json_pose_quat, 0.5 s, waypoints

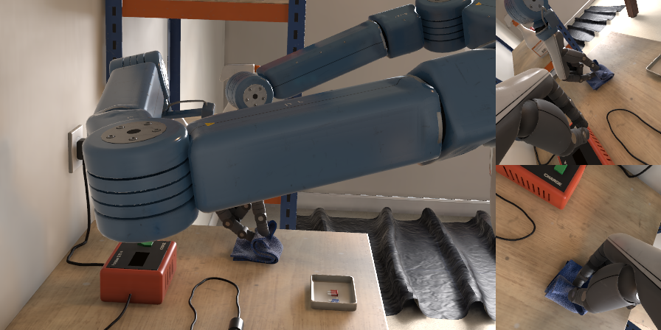R 694 106 57, -46 -32 -83, 64 52 -56, 0, tips 21 60 177, 23 84 177, 10 64 89, -14 61 80, -31 59 72. L 649 334 153, 0 0 -100, -53 85 0, 0, tips 21 -53 176, 26 -71 178, 9 -62 97, -15 -58 86, -31 -57 78. Camera -475 1171 589, 73 -64 -24, -66 -75 3
{"right": {"position": [0.694, 0.106, 0.057], "rotation": [0.142, -0.415, -0.861, 0.256], "gripper": 0.000, "thumb": [0.021, 0.060, 0.177], "index": [0.023, 0.084, 0.177], "middle": [0.010, 0.064, 0.089], "ring": [-0.014, 0.061, 0.080], "little": [-0.031, 0.059, 0.072]}, "left": {"position": [0.649, 0.334, 0.153], "rotation": [0.002, 0.274, -0.962, 0.000], "gripper": 0.000, "thumb": [0.021, -0.053, 0.176], "index": [0.026, -0.071, 0.178], "middle": [0.009, -0.062, 0.097], "ring": [-0.015, -0.058, 0.086], "little": [-0.031, -0.057, 0.078]}}

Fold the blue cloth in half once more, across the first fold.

{"right": {"position": [0.709, 0.116, 0.042], "rotation": [0.155, -0.412, -0.851, 0.286], "thumb": [0.023, 0.076, 0.171], "index": [0.024, 0.073, 0.174], "ring": [-0.014, 0.062, 0.079], "little": [-0.030, 0.059, 0.072]}, "left": {"rotation": [-0.001, 0.267, -0.964, 0.000], "thumb": [0.021, -0.057, 0.175], "index": [0.025, -0.074, 0.179], "ring": [-0.014, -0.059, 0.087], "little": [-0.029, -0.057, 0.079]}}
